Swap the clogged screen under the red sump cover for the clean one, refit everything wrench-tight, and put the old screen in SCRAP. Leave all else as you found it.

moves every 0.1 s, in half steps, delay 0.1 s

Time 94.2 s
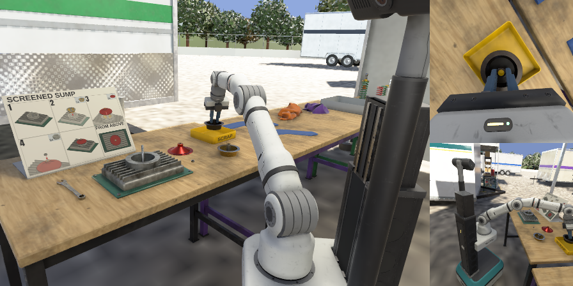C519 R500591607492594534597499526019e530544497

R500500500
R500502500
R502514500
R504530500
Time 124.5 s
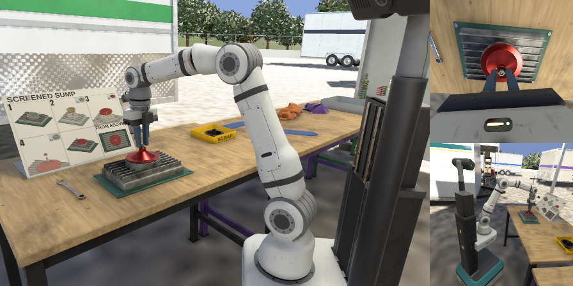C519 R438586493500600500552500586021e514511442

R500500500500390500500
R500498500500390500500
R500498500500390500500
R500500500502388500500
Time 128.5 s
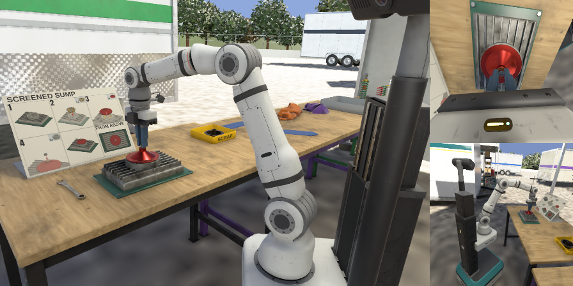C519 R439586493500600500575500434012e514511442

R500500498500610500500
R500500498500610500500
R500500498500608500500
R500500498500576500500
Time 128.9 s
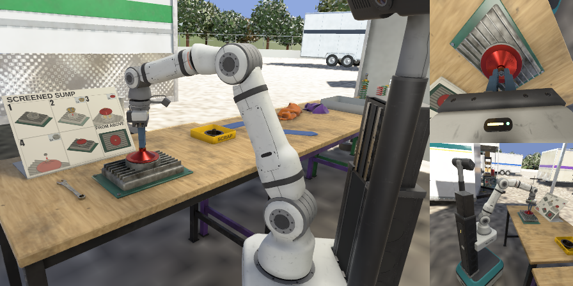C519 R439586493500600500505500400012e514511442

hold
R500500498500506500500
hold
R500500498500500500510
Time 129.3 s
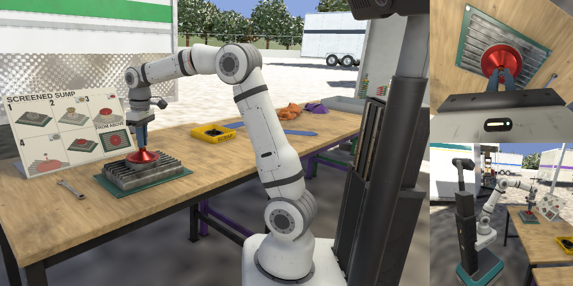C519 R439586493500600500471500404012e514511442

R500500498500498500509
hold
hold
R500498500500496500500
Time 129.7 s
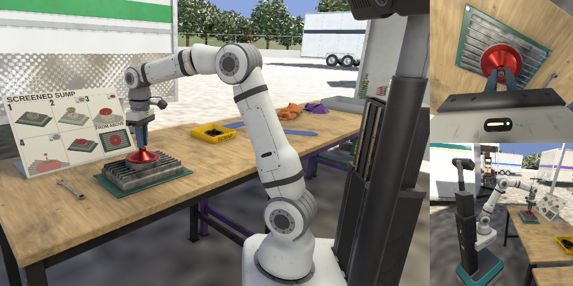C519 R439586493500600500471500404021e514511442

R500498502500464500500
R500500500500422500500
R500500500500396500500
R500500500498390500500
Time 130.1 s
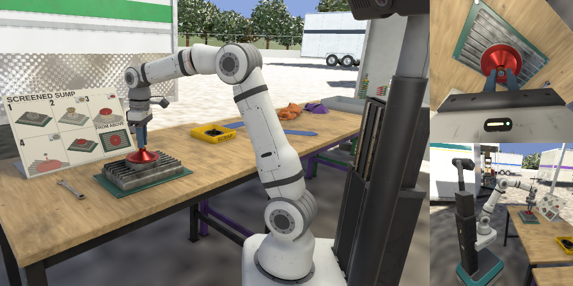C519 R439586493500600500498500400021e514511442

R500500500498388500500
R500500500500388500500
R500500500500390500500
R500500500500390500500
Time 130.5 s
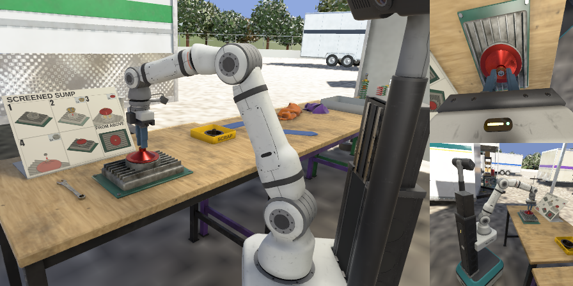C519 R438586493500600500571500429021e514511442

R500500502500390500500
R500498500500388500500
R500498500500388500500
R500500500500390500500
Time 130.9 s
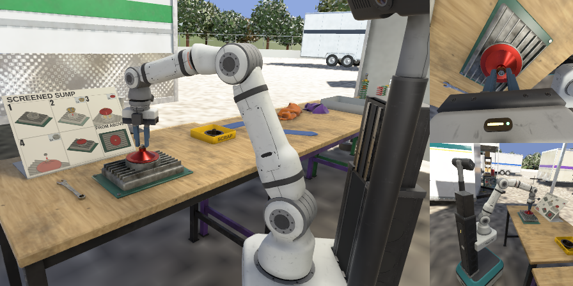C519 R438586493500600500600500502021e514511442

R502500500500390498500
R502500500500390498500
R500500500498388500500
R500500500498388500500
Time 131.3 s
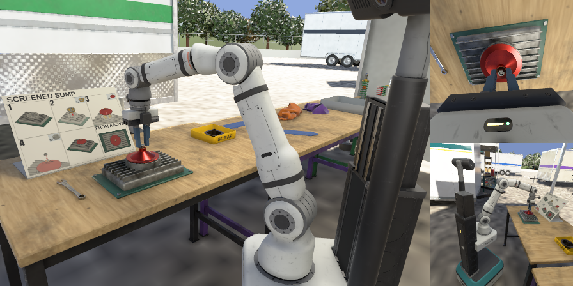C519 R439586493500600500568499573021e514511442

R500500500500390500500
R500500500500390500500
R500498500500390500500
R500498500500390500500
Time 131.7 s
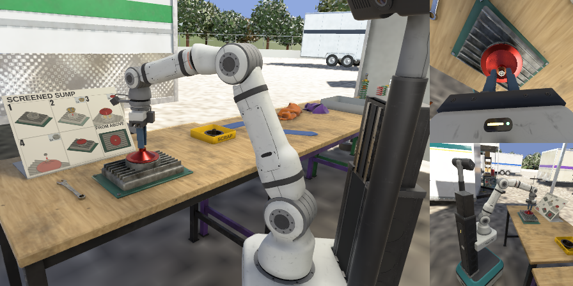C519 R439586493500600500494500600021e514511442

R500500500500388500500
R500500500500388500500
R500500500500390500500
R500500500500390500500
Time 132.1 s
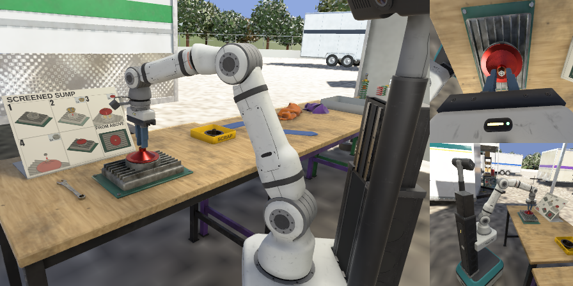C519 R438586493500600500424500565021e514511442

R500500500500388500500
R500500500500392500500
R500500500500426500500
R500500500500468500500
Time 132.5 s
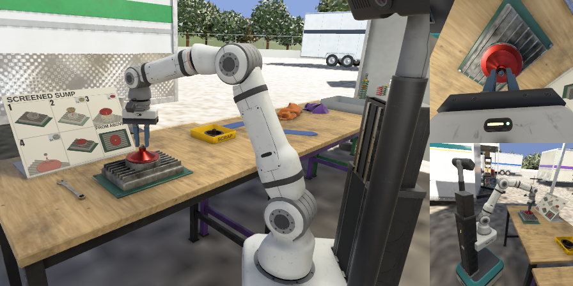C519 R438586493500600500400500491021e514511442

hold
R500498500500500500479
hold
hold
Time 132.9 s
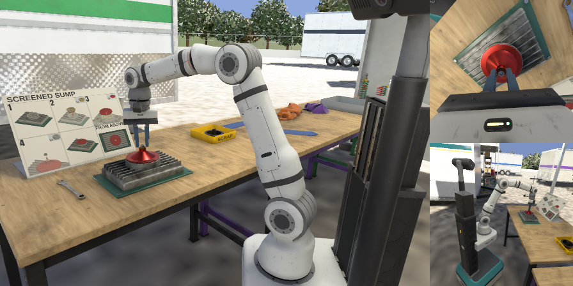C519 R438586493500600500403500477021e514511442

hold
hold
hold
R500500500500504500500
R500500500500536500500
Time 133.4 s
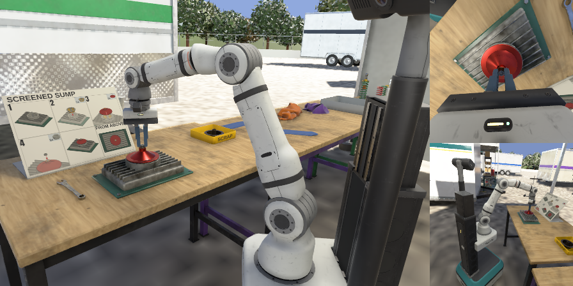C519 R438586493500600500403500477012e514511442

R500500500500578502500
R500500500500604500500
R500500500500610500500
R500500500500610500500
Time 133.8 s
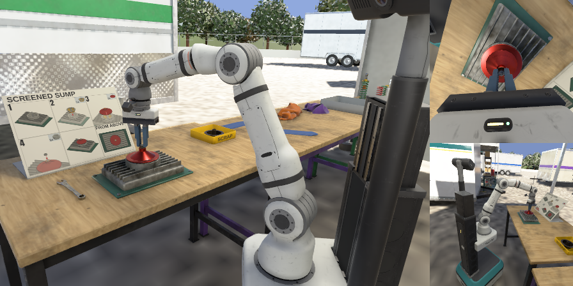C519 R438586493500600500403500524012e514511442

R500500500500610500500
R500500500500612500500
R500500500500612500500
R500500498500610500500
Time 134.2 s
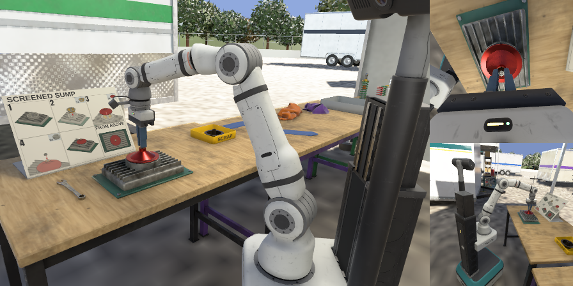C519 R438586493500600500450500586012e514511442

R500500498500610500500
R500500498500610500500
R500500498500612500500
R500500498500612500500
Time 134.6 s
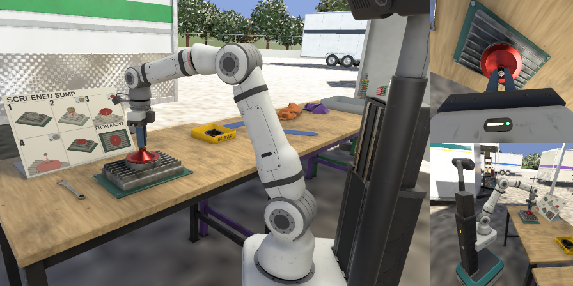C519 R438586493500600500527500596012e514511442

R500500498500610500500
R500500498500610500500
R500500498500610500500
R500500498500612500500
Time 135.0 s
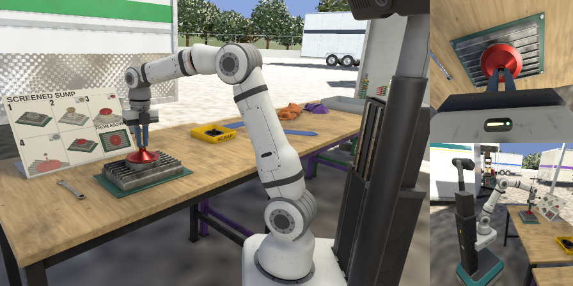C519 R438586493500600500588500547012e514511442

R500500498500612500500
R500500498500610500500
R500500498500610500500
R500500498500610500500
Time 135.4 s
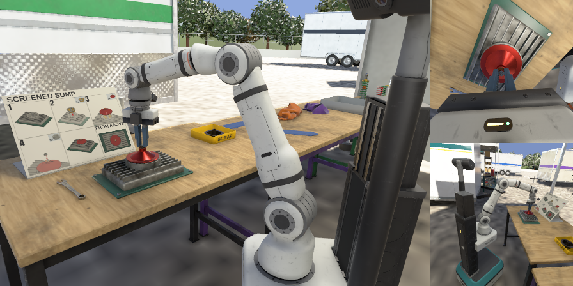C519 R438586493500600500591500460012e514511442

R500500498500612500500
R500500498500612502500
R500500498500610502500
R500500498500610500500
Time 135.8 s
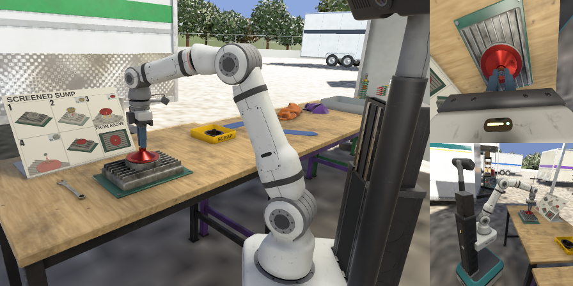C519 R439586493500600500543500410012e514511442

R500500498500608500500
R500500498500574500500
R500500498500532500500
hold
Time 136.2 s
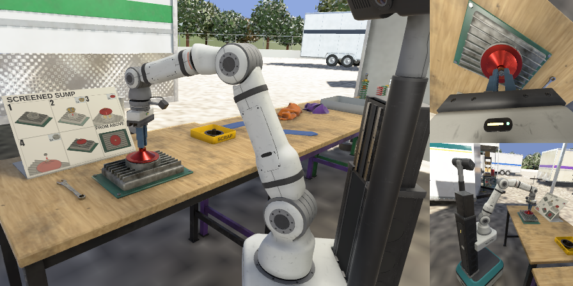C519 R439586493500600500474500403012e514511442

hold
R500500498500500500510
R500500498500500500509
hold
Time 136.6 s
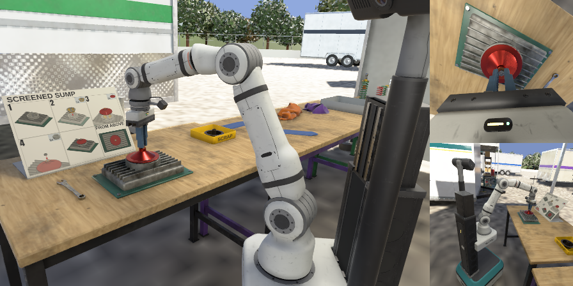C519 R439586493500600500471500404014e514511442

R500500500
R500500500500496500500
R500500500500462500500
R500500500500420500500
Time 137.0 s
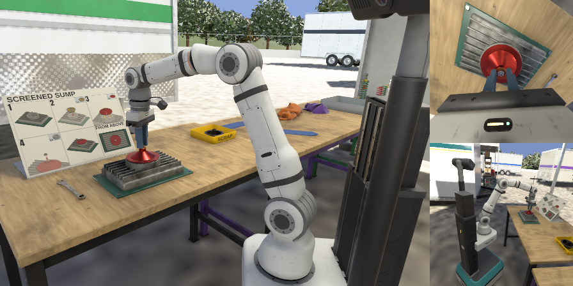C519 R438586493500600500474500403021e514511442

R500500500500396500500
R500500500500390500500
R500500500500390500500
R500498500500390500500
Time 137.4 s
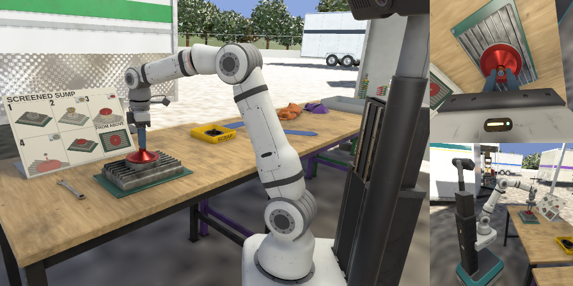C519 R438586493500600500546500411021e514511442

R500498500500388498500
R500500500500388498500
R500500500498390500500
R502500500498390500500
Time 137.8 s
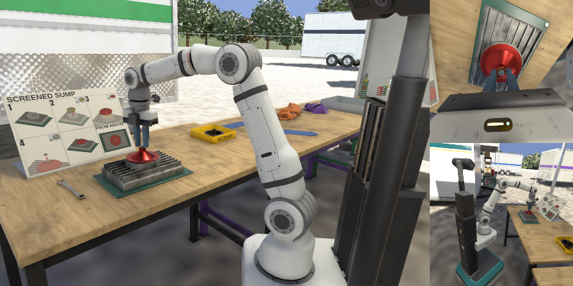C519 R438586493500600500596500472021e514511442

R502500502500390500500
R500500500500388500500
R500500500500388500500
R500500500500390500500
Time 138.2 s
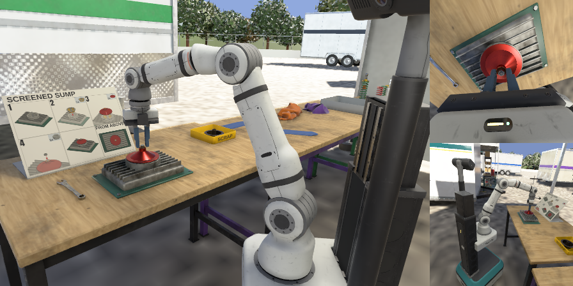C519 R438586493500600500587500550021e514511442

R500500500500390500500
R500498500500390500500
R500498500500388500500
R500500500500388500500
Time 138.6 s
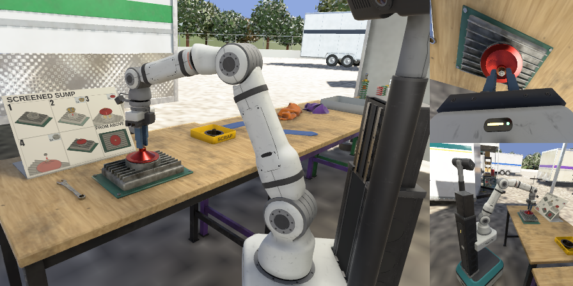C519 R438586493500600500524500597021e514511442

R500500500500390500500
R500500500500390500500
R500500500500390500500
R500500500500388500500
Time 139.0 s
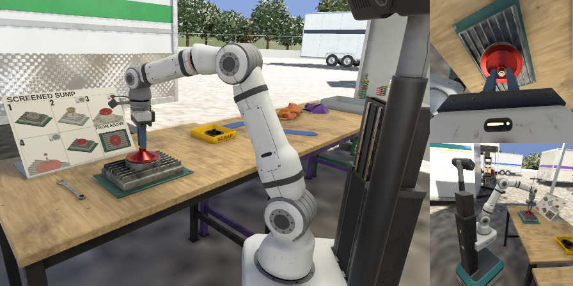C519 R438586493500600500447500585021e514511442

R500500500500388500500
R500498500500390500500
R500500500500390500500
R500500500500392500500
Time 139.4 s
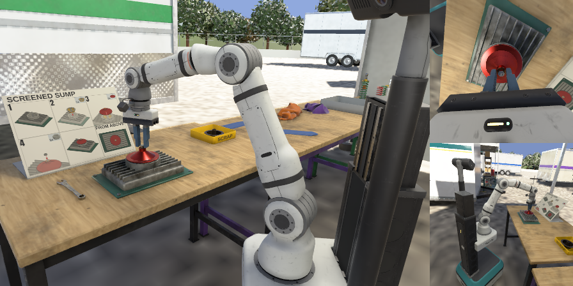C519 R438586493500600500402500520021e514511442

R500500500500424500500
hold
hold
R502500500500500500479
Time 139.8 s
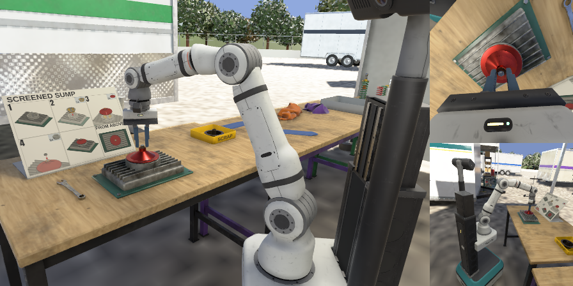C519 R438586493500600500403500477021e514511443

hold
hold
hold
hold
hold
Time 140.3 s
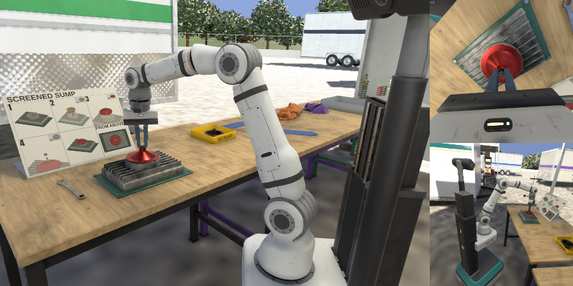C519 R439586493500600500403500477012e514511442

R500500500500504500500
R500500500502536500500
R500500500502578500500
R500500500500604500500
R500500500500610500500
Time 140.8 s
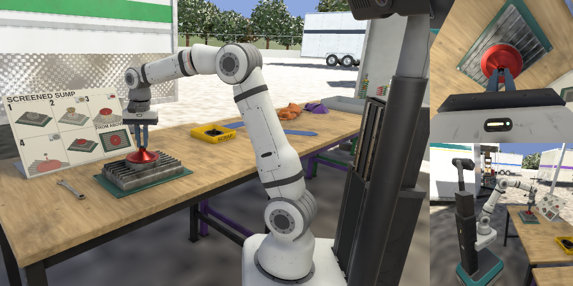C519 R438586493500600500400500504012e514511442

R500500500500610500500
R500500500500610500500
R500500500500612500500
R502500500500612500500
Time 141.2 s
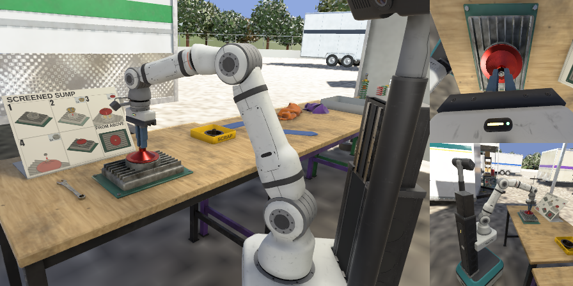C519 R438586493500600500433500574012e514511442

R502500500500610500500
R502500500500610500500
R502500498500612500500
R502500498500612500500
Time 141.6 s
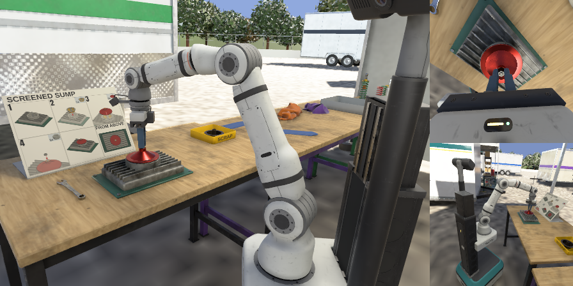C519 R438586493500600500507500600012e514511442

R502500498500610500500
R502500498500610500500
R502500498500610500500
R502500498500610500500
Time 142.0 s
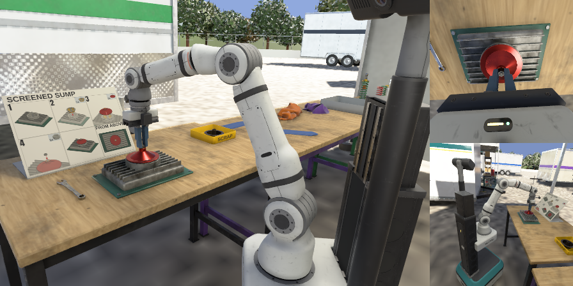C519 R438586493500600500577500564012e514511442

R500500498500612500500
R500500498500612500500
R500500498500610500500
R500500498500610500500
